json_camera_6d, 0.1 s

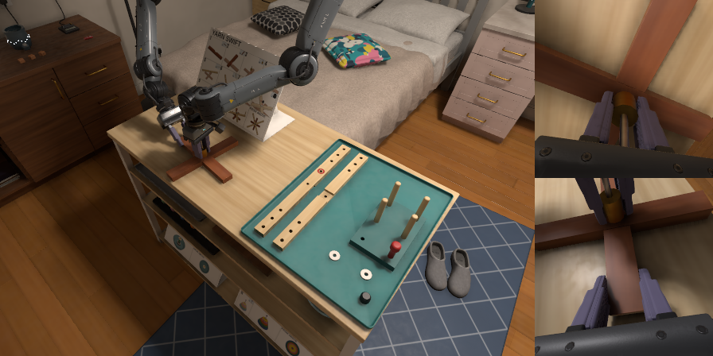R -301 -140 1224, 50 86 12, -74 50 -45, 39. L -226 -93 1154, 0 68 73, -56 61 -56, 29. Base. Camera 825, 0 -68 -74
{"right": {"position": [-0.301, -0.140, 1.224], "rotation": [0.448, -0.138, -0.883, -0.741, 0.495, -0.454], "gripper": 0.039}, "left": {"position": [-0.226, -0.093, 1.154], "rotation": [0.826, 0.414, -0.382, -0.563, 0.607, -0.561], "gripper": 0.029}, "base": [0.000, 0.000, 0.000]}

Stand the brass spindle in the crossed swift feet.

{"right": {"position": [-0.300, -0.140, 1.224], "rotation": [0.449, -0.139, -0.883, -0.739, 0.498, -0.454], "gripper": 0.030}, "left": {"position": [-0.226, -0.092, 1.156], "rotation": [0.489, 0.642, -0.591, -0.872, 0.359, -0.332], "gripper": 0.000}, "base": [0.000, 0.000, 0.000]}
